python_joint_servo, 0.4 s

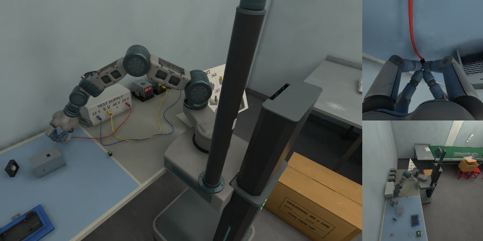R joints 24 -71 57 72 -6 15 -51, 623 420 49, 33 49 -81, -26 87 42, 7, tips 0 -16 154, 14 0 154, 0 10 152, -9 0 152. Torso joints 590. Base. Camera -248 555 735, 51 -59 -63, -73 -68 5
arm.servo_j([0.418, -1.236, 1.001, 1.249, -0.100, 0.266, -0.885])
arm.gripper.move(0.007)
arm.move_thumb(0.000, -0.016, 0.154)
arm.move_index(0.014, 0.000, 0.154)
arm.move_middle(0.000, 0.010, 0.152)
arm.move_ring(-0.009, 0.000, 0.152)
torso.move(0.590)
base.move(0.000, 0.000, 0.000)

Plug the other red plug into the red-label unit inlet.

arm.servo_j([0.543, -1.413, 0.750, 1.469, 0.019, 0.292, -0.759])
arm.gripper.move(0.000)
arm.move_thumb(0.000, 0.001, 0.143)
arm.move_index(-0.013, 0.000, 0.135)
arm.move_middle(0.000, -0.012, 0.136)
arm.move_ring(0.012, 0.000, 0.136)
